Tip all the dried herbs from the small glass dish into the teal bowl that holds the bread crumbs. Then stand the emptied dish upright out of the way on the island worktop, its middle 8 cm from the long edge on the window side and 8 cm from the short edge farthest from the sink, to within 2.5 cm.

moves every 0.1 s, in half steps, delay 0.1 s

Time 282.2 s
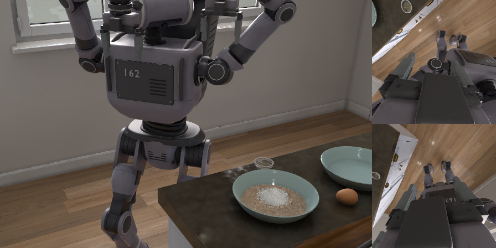C524 R452589569500600500405500531094e407551622 L528579584499600500405499530094e580559620

hold
L509516490497496501500
L527542475493492500500
L542566459490486501500
L551578450487482501500
L553584446484482502500e554566491
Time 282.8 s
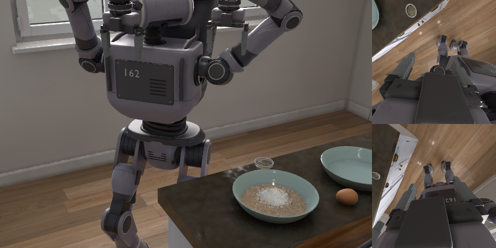C524 R452589569500600500405500531094e407551622 L534589578499600495403501523094e586565618

L554588445483482500500e547564505
L551590445484482499500e537554517
L550588447486482500500e532554517
L549588449484482502500e532562510
L546590449484480502500e530564506
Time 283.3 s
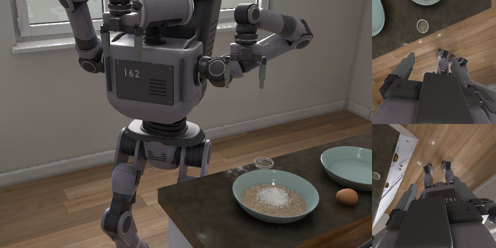C524 R452589569501600500405501531094e407551622 L549615562501598480400502505094e599584619

L544594450484480499500e521550512
L541596450484480499500e513532523
L536594454486482500500e506514523
L534592457486482500500
L526586462487484501500
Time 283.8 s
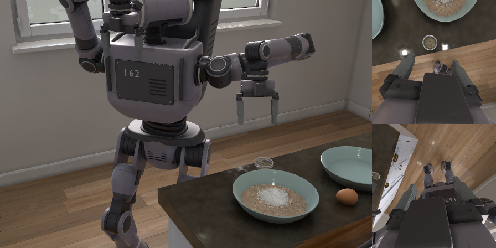C524 R452589569500600500405500531094e407551622 L558638551504595469401501489094e602592622

L516570472490486501500
L508546484493490500500
L504520493
hold
hold
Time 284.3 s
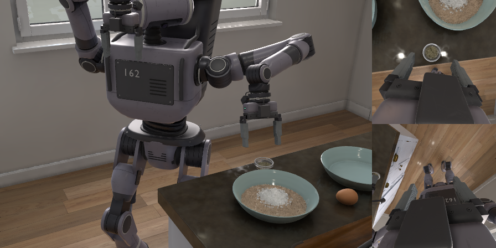C524 R452589569500600500405500531094e407551622 L561651545507593463402500481094e602592621

hold
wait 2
Le507520497
Le512540493
Le513544495
Le510540492
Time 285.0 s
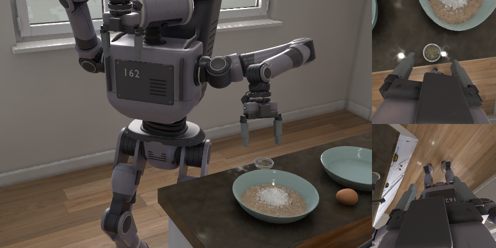C524 R452589569500600500405500531094e407551622 L561651546507593463402500481094e603596621

Le508538491
Le507538490
Le506530494
hold
L500500500
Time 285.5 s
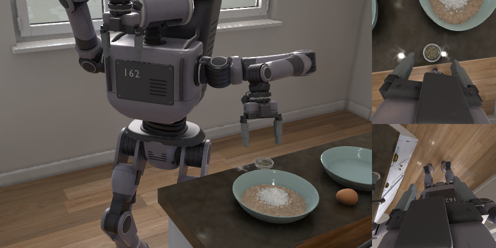C524 R452589569500600500405500531094e407551622 L561651545507593463402500481094e605606619

hold
hold
L503518492
L505536486
L506548484
L506550484500498500500
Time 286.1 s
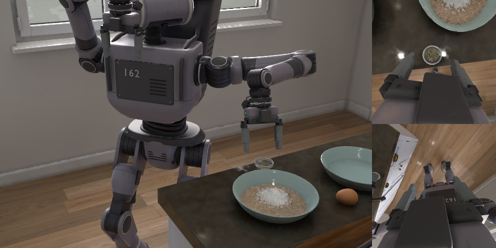C524 R452589569500600500405500531094e407551622 L562656544507593464402500481094e605606618

L505544486
L503538488
L501530491
L500522493
L501512496
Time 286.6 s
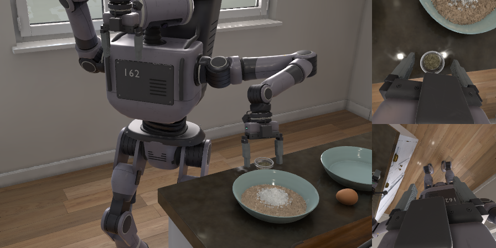C524 R452589569500600500405500531094e407551622 L563666540508593464402500480094e605606615

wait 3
L500500500500500500460
L500500500500500500460
L500500500500500500460
hold
L500500500500500500460
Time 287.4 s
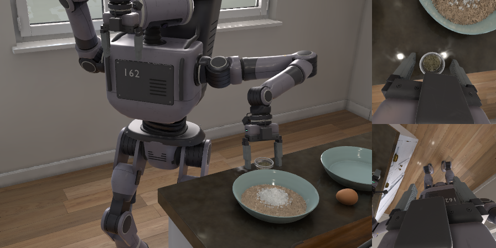C524 R452589569500600500405500531094e407551622 L563667540508593464402500480073e605606614

L502500501500500500490
L500500500500500500490
L500500500500500500490
L500490500e502508504
L499470497499498502500
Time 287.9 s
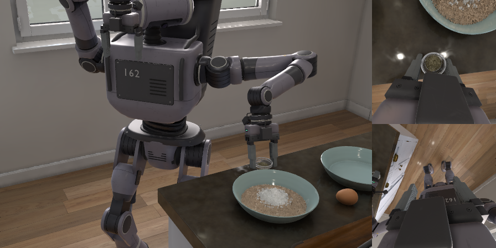C524 R452589569500600500405500531094e407551622 L563667540508593464402500480058e605606614

L498450489497494501500
L496436473498488499500
L494434452500482500500
L491440431500480500500
L489454420501480503500
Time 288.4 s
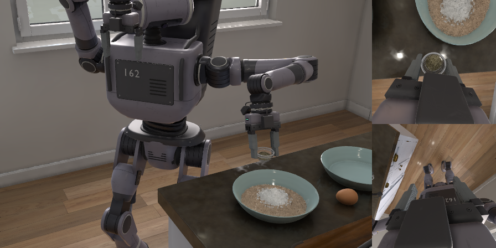C524 R452589569500600500405500531094e407551622 L562654535510593463404500472058e605610608

L488468415503478509500
L490482421505476518500
L493492435505478525500
L496496449504480527500
L496498452504482529500
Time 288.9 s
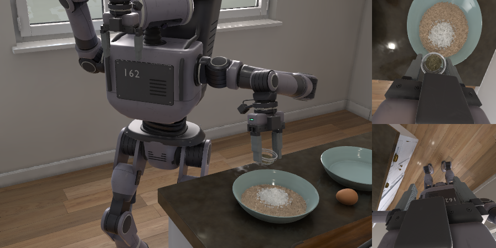C524 R452589569500600500405500531094e407551622 L559647515506595469412491454058e598617586

L496500452507482529500
L496502452509482530500
L494502448509482526500
L493504442507482519500e468504454
L494504452505486513500
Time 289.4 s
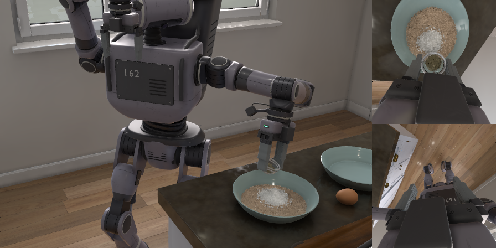C524 R452589569500600500405500531094e407551622 L558647502486596475426473439058e593620578

L497502476
L499500494500498500500
hold
hold
hold
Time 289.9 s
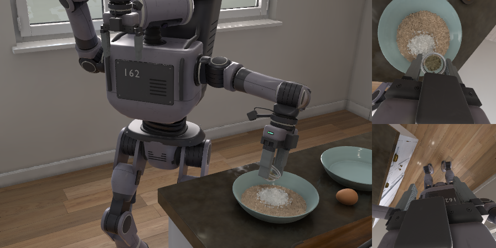C524 R452589569500600500405500531094e407551622 L557647496482596477432471433058e589620572

L502500501
hold
L500500500502498508500
L498502499504492522500
L499502497506488533500
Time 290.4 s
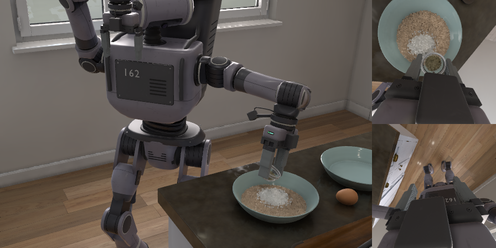C524 R452589569500600500405500531094e407551622 L557647496480595477432470433058e589620573

L497500498509488537500
L497500498508490539500
L498498496507490536500
L498498496507488536500
L497496498509488537500
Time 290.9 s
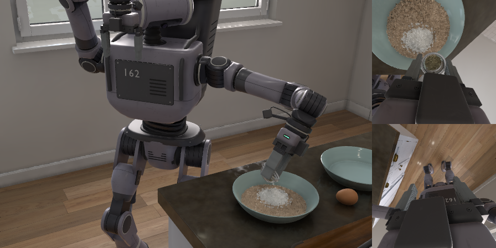C524 R452589569500600500405500531094e407551622 L557647495453586480452456424058e590622575

L497494498509488537500
L498492499507488536500
L497494501507488536500
L497492501506488538500
L497490498508488539500
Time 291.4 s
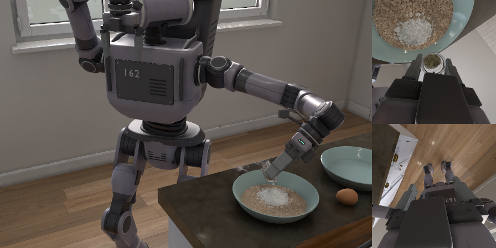C524 R452589569500600500405500531094e407551622 L556646494429567479477449417058e592624577

L498488499509490537500
L498488499507490536500
L497486501507488536500
L498484499507488536500
L498484499509488537500
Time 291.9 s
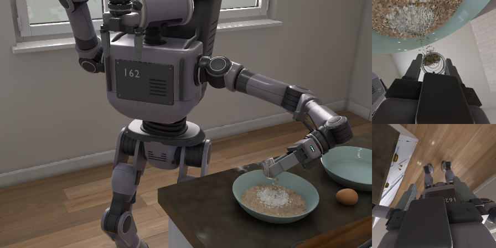C524 R452589569500600500405500531094e407551622 L555643494412539473506452412058e594627581

L498484499509488537500
L500482500507488536500
L500480500506490538500
L498480499508490539500
L499478497508488539500
